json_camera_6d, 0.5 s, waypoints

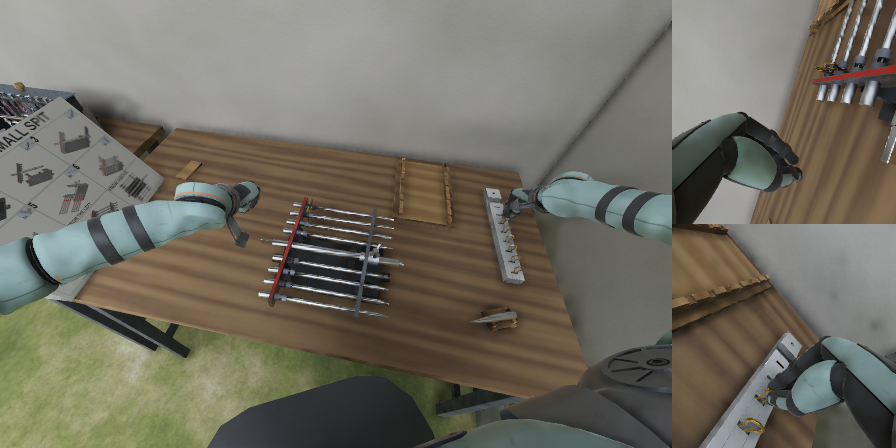R 470 -25 743, -2 63 78, 17 -76 62, 0, tips 12 33 105, 18 43 106, 3 45 104. L -209 -42 642, -26 31 92, -49 78 -40, 3, tips 13 -32 105, 18 -47 105, 3 -47 105. Base. Camera 613, 2 -62 -78
{"right": {"position": [0.470, -0.025, 0.743], "rotation": [-0.984, -0.149, 0.093, 0.174, -0.764, 0.621], "gripper": 0.000, "thumb": [0.012, 0.033, 0.105], "index": [0.018, 0.043, 0.106], "middle": [0.003, 0.045, 0.104]}, "left": {"position": [-0.209, -0.042, 0.642], "rotation": [0.835, 0.548, 0.051, -0.486, 0.779, -0.397], "gripper": 0.003, "thumb": [0.013, -0.032, 0.105], "index": [0.018, -0.047, 0.105], "middle": [0.003, -0.047, 0.105]}, "base": [0.000, 0.000, 0.000]}

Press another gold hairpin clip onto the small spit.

{"right": {"position": [0.441, -0.067, 0.686], "rotation": [-0.995, -0.088, 0.044, 0.097, -0.778, 0.621], "gripper": 0.000, "thumb": [0.013, 0.043, 0.101], "index": [0.018, 0.039, 0.103], "middle": [0.003, 0.045, 0.104]}, "left": {"position": [-0.209, -0.042, 0.642], "rotation": [0.835, 0.547, 0.051, -0.486, 0.779, -0.396], "gripper": 0.003, "thumb": [0.014, -0.032, 0.105], "index": [0.018, -0.047, 0.105], "middle": [0.003, -0.047, 0.105]}, "base": [0.000, 0.000, 0.000]}
